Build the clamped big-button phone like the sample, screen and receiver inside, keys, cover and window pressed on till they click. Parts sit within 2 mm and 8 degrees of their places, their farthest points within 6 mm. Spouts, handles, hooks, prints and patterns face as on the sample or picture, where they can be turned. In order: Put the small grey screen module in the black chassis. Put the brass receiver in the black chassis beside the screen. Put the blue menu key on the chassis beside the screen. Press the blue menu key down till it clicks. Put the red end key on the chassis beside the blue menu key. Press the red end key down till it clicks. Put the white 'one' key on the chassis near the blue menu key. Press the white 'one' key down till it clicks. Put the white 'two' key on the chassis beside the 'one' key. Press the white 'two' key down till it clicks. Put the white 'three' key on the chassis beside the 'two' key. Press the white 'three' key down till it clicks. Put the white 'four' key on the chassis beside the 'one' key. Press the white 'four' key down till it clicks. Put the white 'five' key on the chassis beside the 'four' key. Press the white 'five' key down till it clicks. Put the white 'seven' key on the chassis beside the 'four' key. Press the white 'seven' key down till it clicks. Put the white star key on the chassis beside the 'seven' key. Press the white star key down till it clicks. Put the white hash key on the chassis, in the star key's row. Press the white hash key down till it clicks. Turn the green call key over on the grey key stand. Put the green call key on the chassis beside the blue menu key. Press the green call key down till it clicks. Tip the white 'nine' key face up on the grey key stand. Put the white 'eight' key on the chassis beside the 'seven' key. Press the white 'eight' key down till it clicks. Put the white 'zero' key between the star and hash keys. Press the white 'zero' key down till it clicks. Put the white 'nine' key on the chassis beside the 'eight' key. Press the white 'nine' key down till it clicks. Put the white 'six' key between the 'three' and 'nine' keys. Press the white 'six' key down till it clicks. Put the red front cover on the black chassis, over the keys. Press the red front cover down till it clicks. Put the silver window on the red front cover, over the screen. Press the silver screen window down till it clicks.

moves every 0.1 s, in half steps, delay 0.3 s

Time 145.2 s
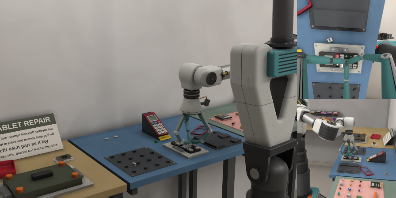C515 R534650622500600500516500401013t500486667i511507666m489506667e619571654

R397516575502454502500
R423518556502466502500
R456516531502480502500
hold
hold
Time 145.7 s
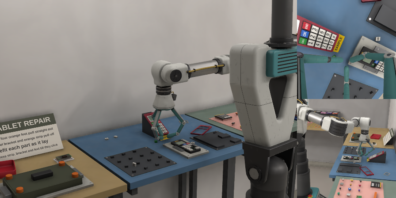C515 R509651640501600500551499414022t500483668i515508667m485509668e599569653

R498498500
Re500492502
hold
hold
hold
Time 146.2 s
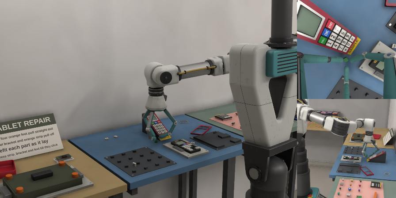C515 R503653645500600500558500419022t500483668i515508667m485509668e594570652

R500504498
R500510498
R500516496
R498516496
R498512496
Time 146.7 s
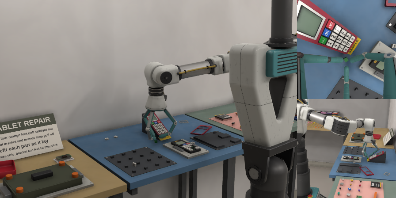C515 R503653645500600500558500418022t500483668i515508667m485509668e594569652

R498508498
hold
hold
hold
Rt500505500i496498500m504497500
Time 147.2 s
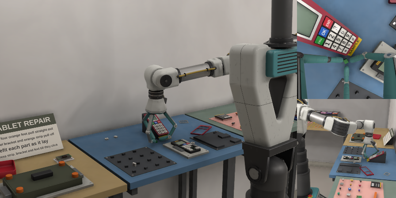C515 R503656645500600500558500418022t500483668i515508667m485509668e594570652

hold
Rt500505500i496498500m505498500
Rt500505500i496497500m505498500
Rt500505500i496497500m505498500
Rt500501500i496497500m500499500
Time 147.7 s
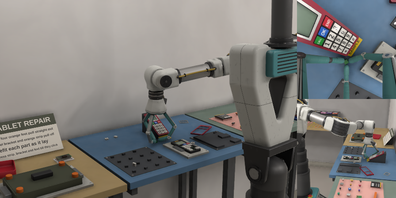C515 R503657645500600500558500418013t500487668i511507667m488506668e594570652

Rt500502498i498499498m502498497
Rm503498498
R500500498
Rm503498499
hold
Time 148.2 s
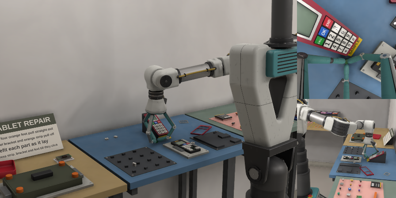C515 R503657645500600500558500418009t500490667i509505668m490506668e594570652

hold
R500488496
R499478492500496500500
R497470475500484500500
R495468455500466500500i499499500
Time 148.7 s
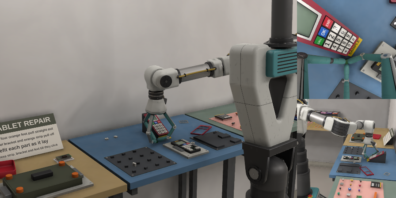C515 R503656645500600500558500418007t500491667i508505666m491505668e594570652

R492482423500444500500t500501501i499499501m502499500
R489498402500428498500t500504501i497498501m504498500
R490512406500430498500i497498501
R490516424500444498500t500505500i496498500m504498500
R495514453500466500500t500502499i498499499m502499499
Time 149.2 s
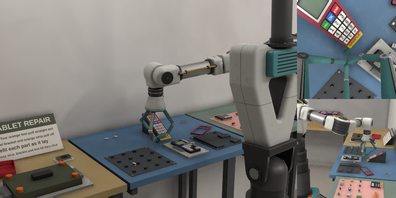C515 R503652637500600500573500431003t500492667i507504667m494504667e593569652

Rt500502498i497499498m503498498
Rt500502498i497498498
hold
hold
R500498502500512500500
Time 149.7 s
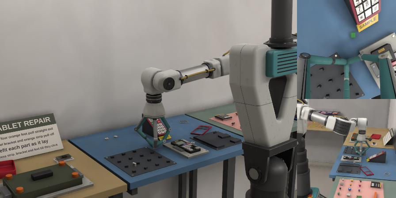C515 R501655626500600500590500456000t500495668i506503668m495503668e589570650

R501496506500530500500t500498499i501501499m499501499
R503496512500558500500t500492500i506504500m494504500
R504496519500584500500t500489500i509505500m491505500
R505496525500604500500
R505496527500616500500
R505494529502622500500m498501500
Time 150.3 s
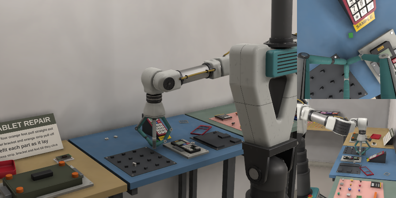C515 R501655627500600500584500445004t500492667i507504667m493504667e589571650

R507494529502624500500e514514500
R505494531502626500500e514510502
R507496529500626500500
R507496529500626500500
R507494529500624500500
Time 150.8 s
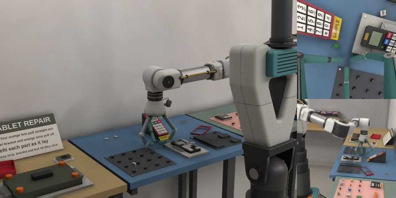C515 R503654633500600500514500401021t500483668i515508668m485508668e593575650

R507494529500624500500
R505494529500624500500
R505496529500622500500e510514497
R505494527500616500500e510510497
R506496523500594500500
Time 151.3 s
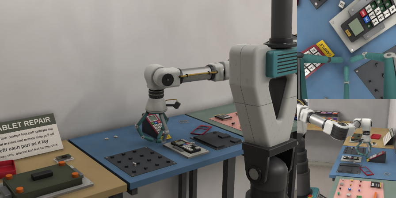C515 R504654639500600500442500419021t500483668i515508668m485509668e595577650

R504496515500570500500
R503498508500542500500
hold
hold
hold
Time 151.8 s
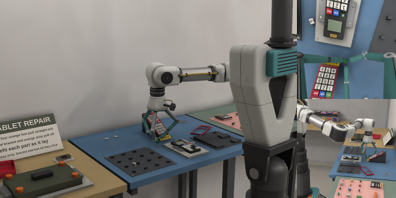C515 R505653644500600500403500478021t500483668i515508668m485509668e596580650

hold
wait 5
R498502498507500491500
R496508500512500485500
R494512499514500481500
R496512500512500485500
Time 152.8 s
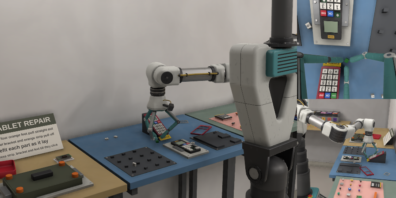C515 R505653644500600500401500487021t500483668i515508668m485509668e597580650

R498510500
R500508498
R500504498502500498500
hold
hold
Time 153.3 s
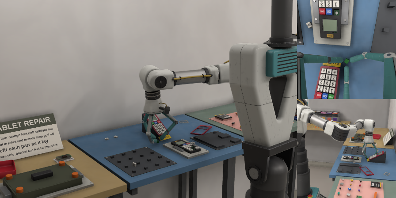C515 R505656645509599506401510487021t500483668i515508668m485509668e590580648

Rt500503500i497499500m503499500
R500498498t500505500i495497500m505497500
Rt500505500
Rt500505500i496497500m504497500
Rt500505500i496497500m505497500
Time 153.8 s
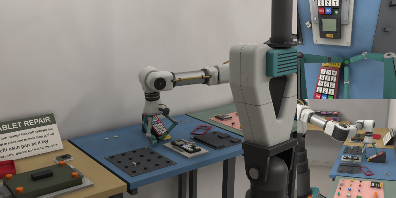C515 R505656645510599507401511487018t500485667i513508668m486508668e589580648

Rt500505500i495497500
Rt500501499i498499498m503499498
hold
Ri497499497
hold
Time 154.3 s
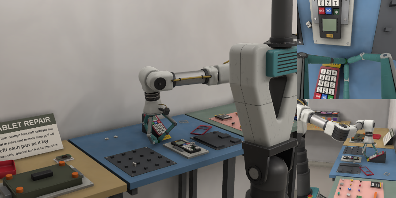C515 R505656645510599507401511487008t500490668i509505669m490505669e589580648

hold
R500488496
R499478492500498500500
R497468475498486502500
R493468455494470503500
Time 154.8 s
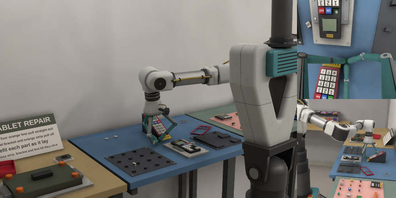C515 R505656645510599507401511487009t500490667i510505668m490505668e589580648

R488482422489448507500
R485498402487432511500
R484512406489434511500
R488516424491448509500
R493512453495468506500
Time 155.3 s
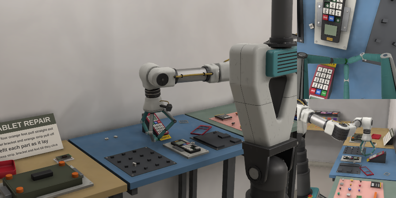C515 R504652638506600505405508470009t500490667i510505668m490505668e590579648

hold
hold
R499500494
hold
hold
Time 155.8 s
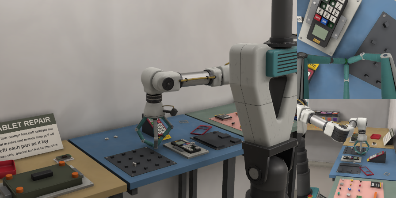C515 R502655626501600502417501444009t500490667i510505668m490505668e590581647

R496502496505498492500e476490497
R495504493508496485500
R493506493508496485500
R496506496
R498504498503498494500
R502500500i498500499m502499498
